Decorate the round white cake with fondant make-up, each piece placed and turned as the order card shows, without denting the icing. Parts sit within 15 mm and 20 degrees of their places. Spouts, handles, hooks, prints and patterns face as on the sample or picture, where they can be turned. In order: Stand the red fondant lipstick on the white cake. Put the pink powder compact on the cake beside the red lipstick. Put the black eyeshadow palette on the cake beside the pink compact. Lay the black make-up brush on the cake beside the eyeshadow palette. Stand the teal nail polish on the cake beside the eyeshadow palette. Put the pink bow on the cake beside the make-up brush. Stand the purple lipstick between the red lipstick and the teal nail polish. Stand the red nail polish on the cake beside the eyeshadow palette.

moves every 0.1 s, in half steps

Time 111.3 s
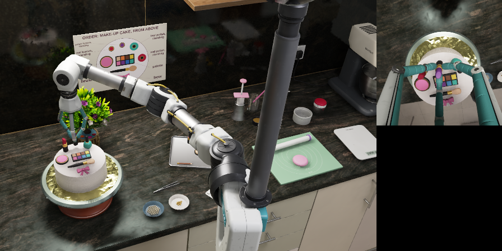C538 R402792602500600500595500467013t500487699i510507699m488507699e489742596

R504520497
hold
hold
hold
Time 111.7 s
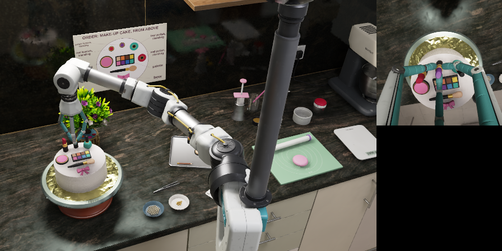C538 R402795602500600500595500467013t500487699i510507699m488507699e489743596

hold
Rt500502499i497498499m502499499
Rt500499500i500500501m500500501
Ri501501500m499500500
Rt500498500i501501500m499501500
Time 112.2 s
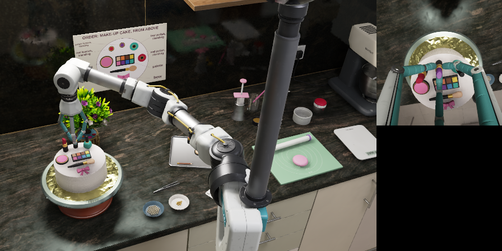C538 R402795602500600500595500467016t500486700i511507700m487508700e489743596

Rt500498500i502501499m498501499
Rt500497500i502501500m498502500
Rt500496500i505502500m497502500
hold
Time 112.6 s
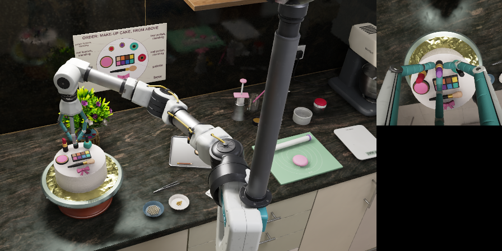C538 R402795602500600500595500467022t500482700i514509700m485509700e489743596

Rt500498500
Rm499500500
R502490496
R502478496
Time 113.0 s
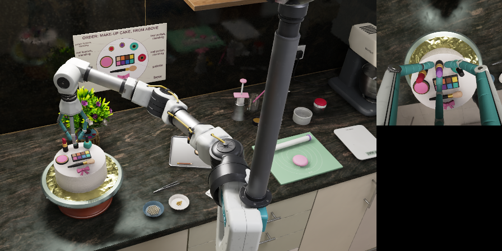C538 R402794602500600500595500467026t500481700i517510700m483510700e489743596

R504458497
R504436497
R514418503
R535408515
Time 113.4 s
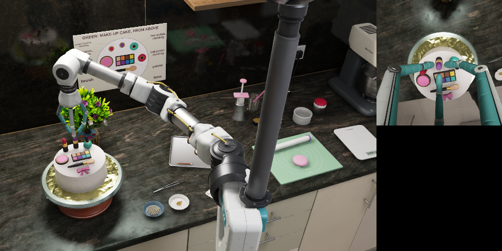C538 R402784602500600500595500467026t500481700i517510700m483510700e488739596

R565422531
R592450548
R611482560
R618506564
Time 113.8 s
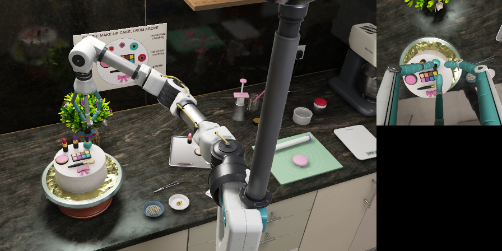C538 R418776611499600500594501467026t500481700i517510700m483510700e499737602

R616520563500498500500
R615530560
R613534559
R613538559
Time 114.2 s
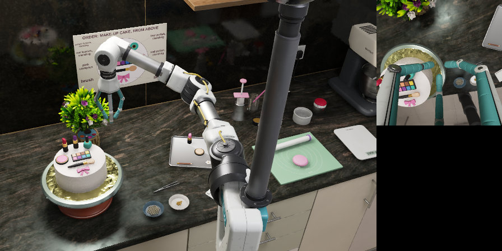C538 R438782623499600501595501468026t500481700i517510700m483510700e521737610

R611540560e612490520
R609544559e610486514
R609546559e605486507
R609546559
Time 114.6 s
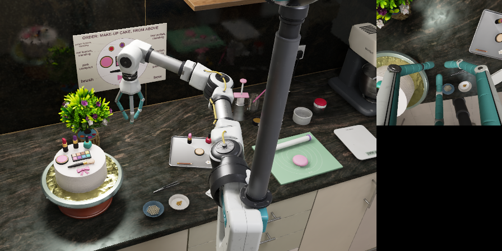C538 R457790634500600500595501468026t500481700i517510700m483510700e541735613

R610548557
R610550557
R607552558
R607554558
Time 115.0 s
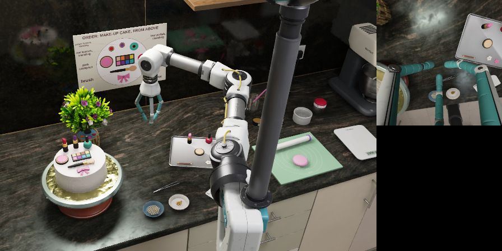C538 R474798643500600500595500468026t500481700i517510700m483510700e559730612

R605554557e567492486
R605554557e557500488
R605556557e550504488
R605558557e546502486
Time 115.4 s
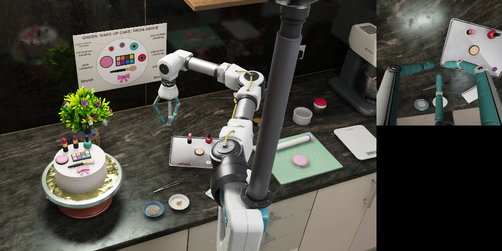C538 R495810655500600500595500468026t500481700i517510700m483510700e571729609

R604558556e538508489
R604558556e533514490
R602558555e527520492
R604560556e522524494
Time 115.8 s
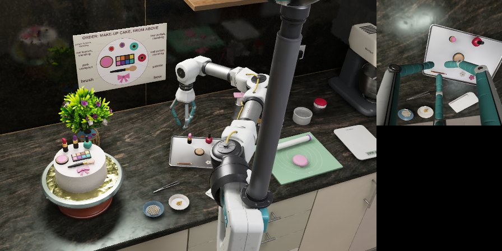C538 R513821665500600500595500468026t500481700i517510700m483510700e579730606

R602560555e513528498
R602560555e507530499
R597560552e502534501
R590556549e495542504
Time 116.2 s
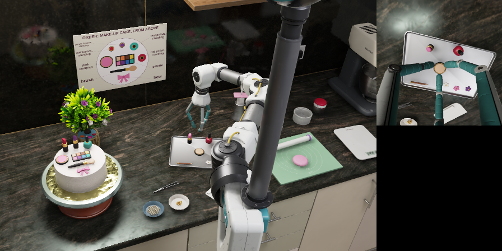C538 R531832676499600500595501468026t500481700i517510700m483510700e583734605

R579550543
R565542535
R550532525
R534520516
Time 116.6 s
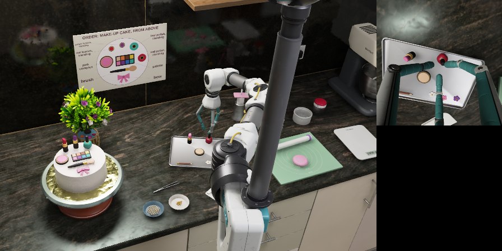C538 R543840682499600500595501468026t500481700i517510700m483510700e584739605

R520510509
R508504502
hold
R498498495
hold
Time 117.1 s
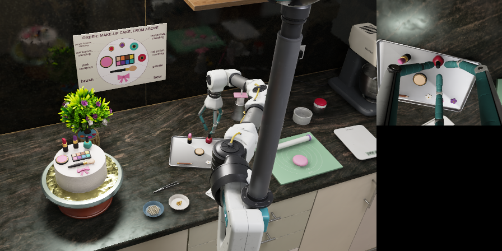C538 R545841683499600500595501468026t500481700i517510700m483510700e583741605

hold
R497506494t500501500i499499500m501499500
R494518494501502498500
R494530494
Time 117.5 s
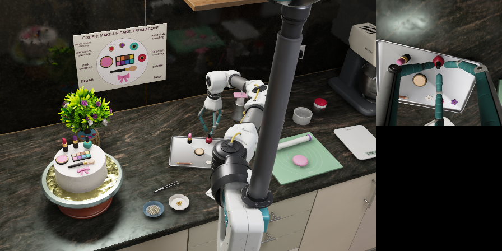C538 R544843683500600500595500468024t500481700i516509700m484509700e583741605

R496534495
R498530495
R498522495
hold
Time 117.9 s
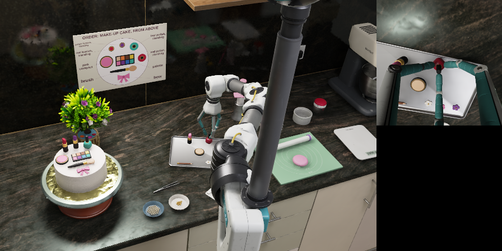C538 R544849683500600500595500467024t500482700i516509700m484509700e581744606

R498502495
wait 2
Rt500505500i495497500m505497500
hold
Rt500505500i495497500m505497500
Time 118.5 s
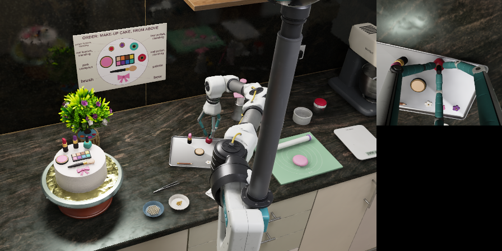C538 R544849683500600501595500467016t500486700i512507700m488507700e581744606

Rt500505500i495497500m505497500
Rt500505500i495497500m505497500
Rt500501500i495497500m501500500
Rt500504498i494497497m506497497
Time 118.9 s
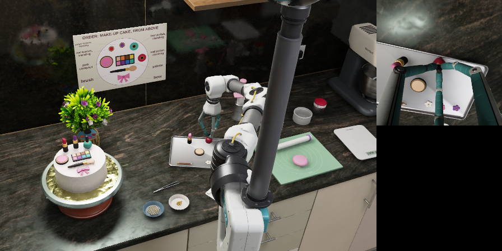C538 R544849683500600501595500467009t500489700i509505701m490505701e581744606

Rm507496497
hold
R498494495
R498486495m506497498
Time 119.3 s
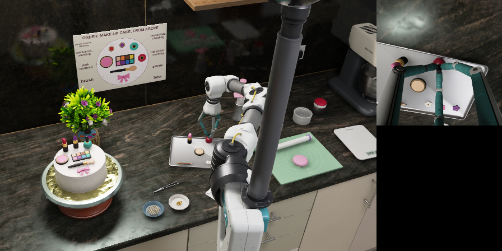C538 R544849683500600501595500467008t500489699i509505699m491505700e581744606

R500478496
R496466491
R489454487
R477446476
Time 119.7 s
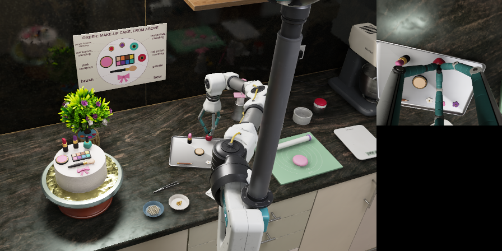C538 R543844683500600501595500467008t500489699i509505699m491505700e583741605

R458440464e503480499
R441438450
R426434439
R416434432
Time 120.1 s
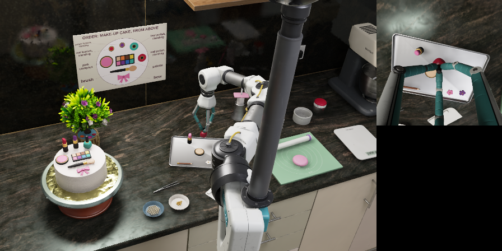C538 R536835677500600501595500467008t500489699i509505699m491505700e585735604

R408434427
R404436425e477478508
R403438422e474488511
R403440422
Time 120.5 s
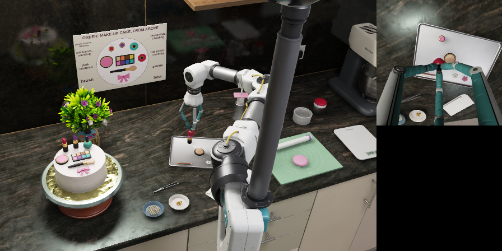C538 R518823663500600501595500467008t500489699i509505699m491505700e584729604

R402440421
R402444421
R400446421
R400448421m506496497e446506521
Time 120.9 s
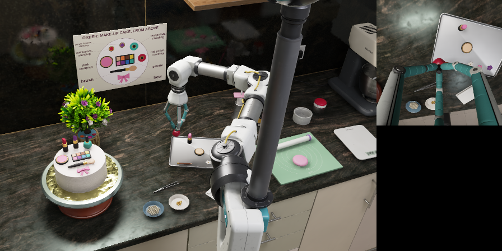C538 R501813650500600501595500467008t500489699i509505699m491505700e579726606

R400448421
R400448421
R402450421
R400452421
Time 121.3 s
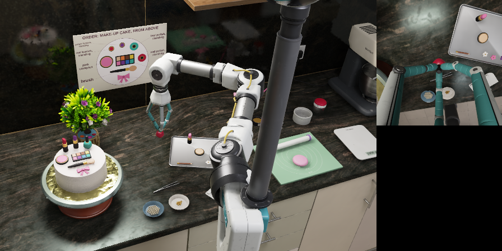C538 R483804637500600501595500467008t500489699i509505699m491505699e569727609

R400454421
R400454421e411530518
R401456419
R399456418
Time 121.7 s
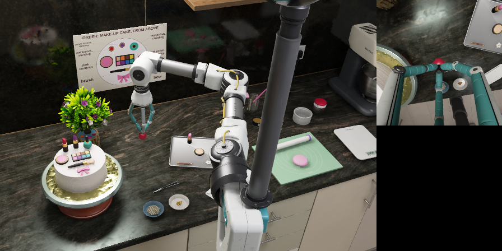C538 R465797623500600501595500467008t500489699i509505699m491505699e553731613

R399458418
R399460418
R399464418
R402468420
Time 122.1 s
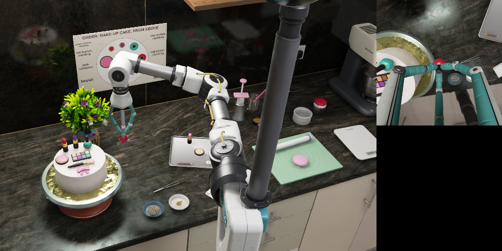C538 R446790609501600500595500467008t500489699i509505699m491505699e533737613

R407474424
R418480433
R433488443
R450494457
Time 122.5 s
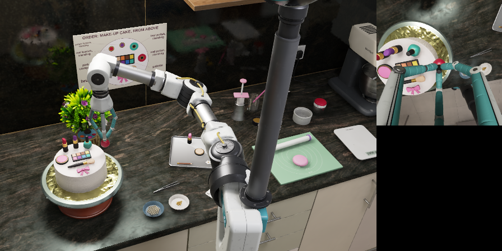C538 R431787597501600500595499467008t500489699i509505699m491505699e515740609

R467500468
R481502481
hold
R500498496
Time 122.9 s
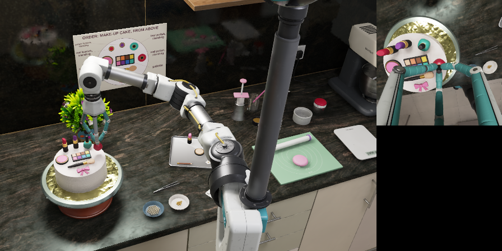C538 R425787593501600501594500467008t500489699i509505699m491505699e509742607

hold
hold
R504504497
R505512498499498502500
R505520498
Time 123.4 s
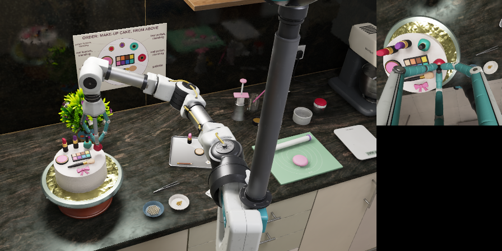C538 R426788593500600500595500468008t500489699i509505699m491505699e510742607

R505522498
R504520497
R502516496
hold
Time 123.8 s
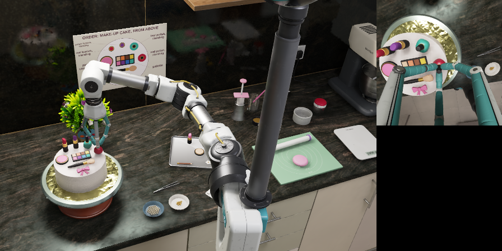C538 R426792594500600500595500468008t500489699i509505699m491505699e511742608

R504502497
Ri495497498m505496498
hold
hold
Rt500502499i498499499m503498499
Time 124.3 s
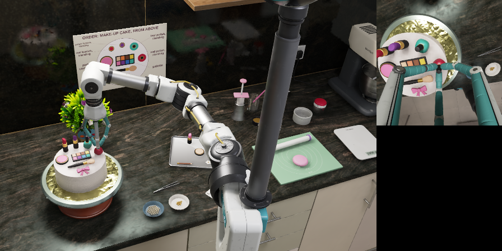C538 R426793594500600500595500468008t500489699i509505699m491504699e512743608

Rt500501500i500501500m500501500
Rt500499500i501501500m499501500
Rt500498500i501501500m499501500
Rt500497500i502501500m498501500
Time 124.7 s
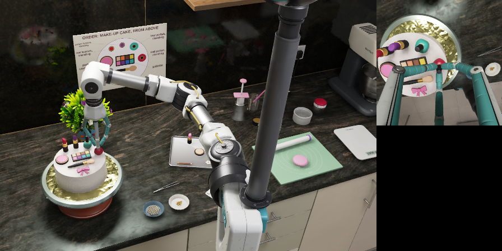C538 R426793594500600500595500468011t500488699i510506699m490506700e512743608

Rt500497500i503501500m498501500
Rt500497500i504502500m496502500
hold
Rt500498500
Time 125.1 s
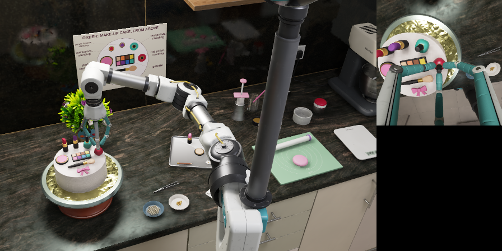C538 R426793594500600500595500468019t500484699i514508699m486508700e512743608

hold
R504490497
R504478497
R501458494
R499438488
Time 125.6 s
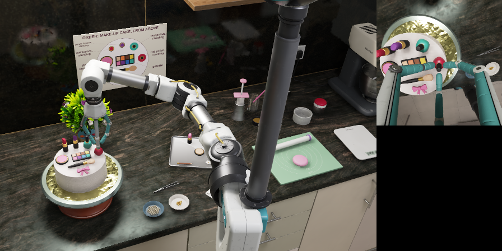C538 R426790594500600500595500468021t500483699i514508699m485508700e511742607

R495422475
R493414455
R489416441
R487422436
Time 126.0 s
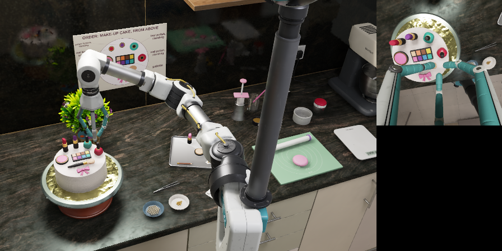C538 R424776588499600500595501468021t500483699i514508699m485508700e504740605

R489434441
R493446451e483442489
R496458461e487450491
R496470473e492468493
